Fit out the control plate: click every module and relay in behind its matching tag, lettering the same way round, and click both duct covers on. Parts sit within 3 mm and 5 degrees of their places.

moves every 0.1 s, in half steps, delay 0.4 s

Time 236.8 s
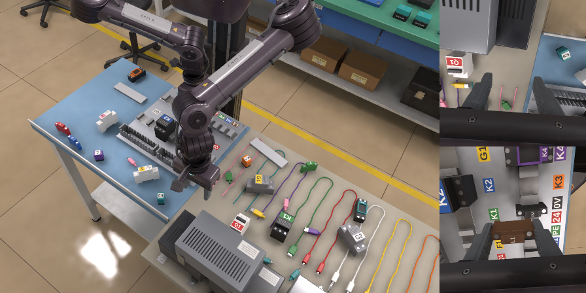C553 R488728468500600500558500581053e422627469 L494709374500600500415500553055e545606419

B497545501
B497539501
B498527501
B499512500
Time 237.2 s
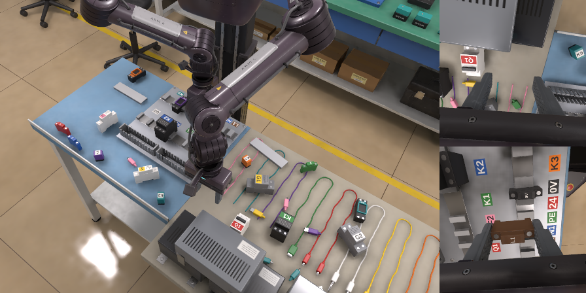C553 R498728464500600500558500581053e434627464 L505708370501600500415501553055e557606415

hold
hold
hold
hold
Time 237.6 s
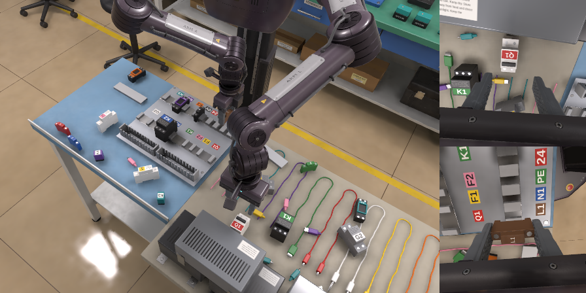C553 R517728458499600501558500582053e450627459 L524709363499600500415499552055e573606409

hold
hold
hold
hold
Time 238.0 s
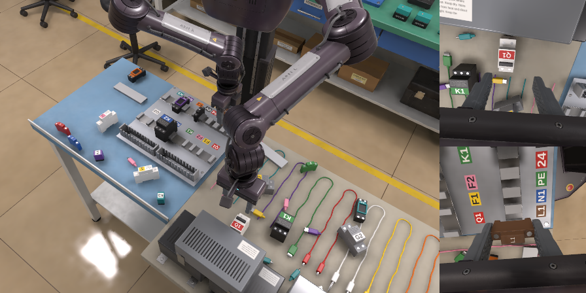C553 R515728459500600500558500581053e450627459 L521708364501600500415501553055e573606409

hold
R502512500
R509526497
R507538497498498500500
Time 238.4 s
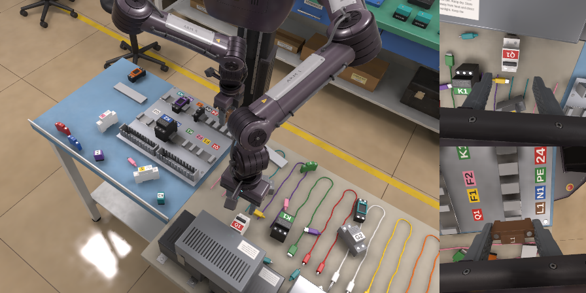C553 R517728458500600500558500581053e450627458 L524709363500600500415500552055e574606409

R502546500
R500542502
R498530502
R498522502
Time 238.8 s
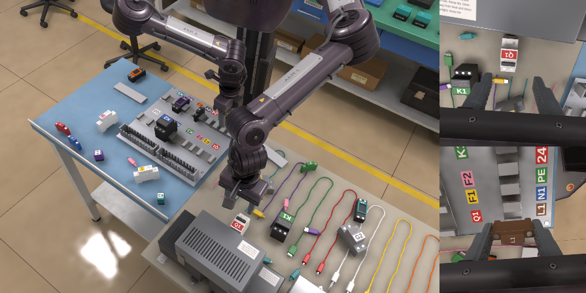C553 R517731458500600500558500582053e452629458 L523709364500600500415500552055e574606409

R499520504
R499520504
R497520504
R498518502
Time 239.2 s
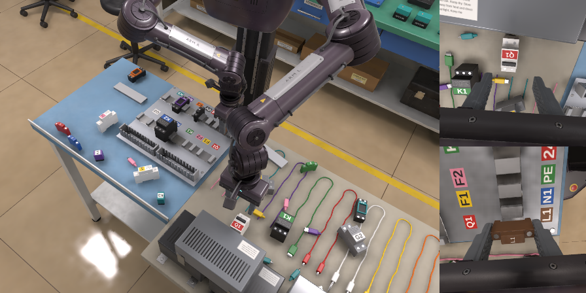C553 R517740457500600500557500582053e453635459 L523709364500600500415500552055e574606409

R497522504
R497526504
R497530504e506510501
hold
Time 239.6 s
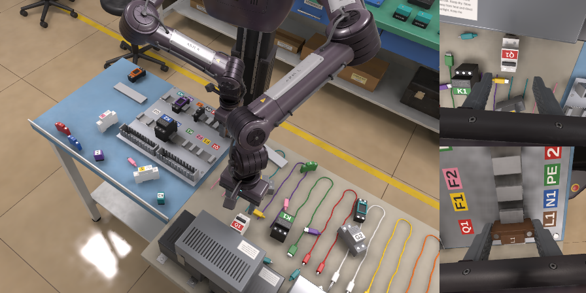C553 R518744457500600500557500582053e454637460 L523709364500600500415500552055e574606409

R497528504
R497518504
R497506504
R497500504
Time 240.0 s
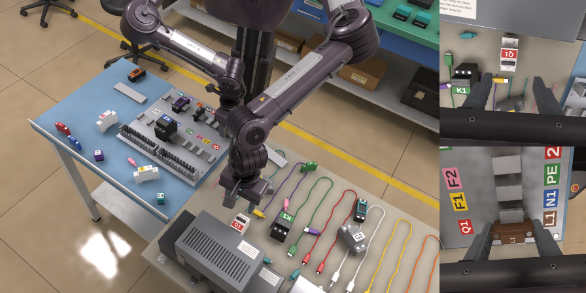C553 R518744457500600500557500582053e454637460 L523708364500600500415500552055e574606409

R497496504
hold
hold
hold
